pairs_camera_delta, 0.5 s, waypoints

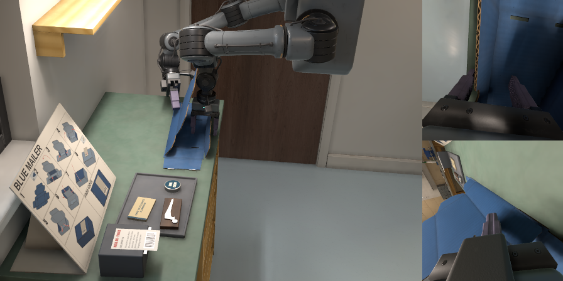R -133 -129 2026, 16 88 -45, -15 48 87, 0. L -25 -37 1962, -6 85 52, -99 -10 5, 70. Base. Camera 993, 3 -86 -51

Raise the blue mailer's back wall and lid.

R: position x=+19 y=+22 z=+12 rotation rx=+9.9 ry=-0.7 rz=+1.2 | L: position x=+4 y=+7 z=+4 rotation rx=+0.0 ry=+0.9 rz=-1.1 grip=+1 | base forward=+0 left=+0 turn_left=+0.0
